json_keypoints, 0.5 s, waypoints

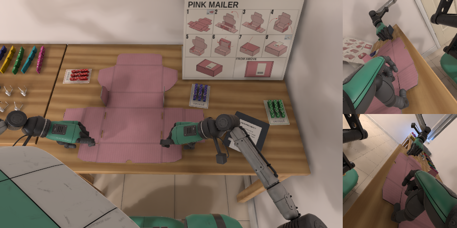R 401 -155 22, 1 24 -97, 0 97 24, 31, tips 15 16 108, 16 79 107, 6 44 75, -10 41 66, -21 39 60. L 405 166 20, 0 -23 -97, 1 97 -23, 31, tips 16 -15 107, 16 -78 108, 6 -44 75, -10 -41 66, -21 -39 60. Base. Camera 110 -143 781, 49 0 -87, 0 -100 0
{"right": {"points": [399.6, -183.8, 138.8, 400.5, -179.9, 16.2, 400.6, -130.8, 28.2], "thumb": [15.5, 15.6, 107.5], "index": [15.9, 78.7, 107.3], "middle": [6.3, 43.6, 74.5], "ring": [-9.8, 40.6, 66.2], "little": [-20.8, 38.8, 59.8]}, "left": {"points": [404.8, 193.6, 136.6, 405.6, 191.1, 13.9, 405.2, 141.7, 25.4], "thumb": [16.0, -15.2, 107.1], "index": [16.1, -78.4, 107.5], "middle": [6.0, -43.5, 74.8], "ring": [-9.8, -40.6, 66.0], "little": [-20.9, -38.7, 59.7]}, "base": [0.0, 0.0, 0.000]}

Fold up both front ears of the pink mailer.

{"right": {"points": [399.5, -176.1, 110.4, 400.4, -172.4, -12.3, 400.4, -122.9, -0.2], "thumb": [15.5, 15.6, 107.6], "index": [15.9, 78.6, 107.3], "middle": [6.3, 43.6, 74.6], "ring": [-9.9, 41.0, 66.2], "little": [-20.5, 38.8, 59.8]}, "left": {"points": [402.8, 190.2, 107.1, 403.5, 187.7, -15.5, 403.1, 138.4, -4.0], "thumb": [15.9, -14.9, 106.7], "index": [15.8, -78.6, 107.4], "middle": [6.0, -44.3, 74.5], "ring": [-9.8, -40.7, 66.0], "little": [-20.6, -38.6, 59.7]}, "base": [-0.1, 0.0, 0.000]}
